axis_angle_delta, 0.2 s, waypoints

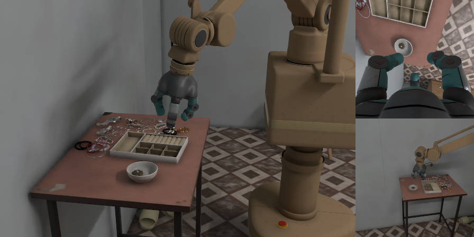R 451 595 919, 20 -5 -98, -89 40 -20, 54, tips 0 -36 120, 33 19 120, -33 19 120. Camera 282 1538 1290, 15 -92 -37, -99 -16 -1

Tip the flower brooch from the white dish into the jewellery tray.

position: 2.5 3.2 -3.6; rotation: -0.20 -0.18 0.96 10.9; gripper: 3.5; thumb: 0.0 0.6 0.0; index: -1.1 -0.6 0.0; middle: 1.1 -0.6 0.0
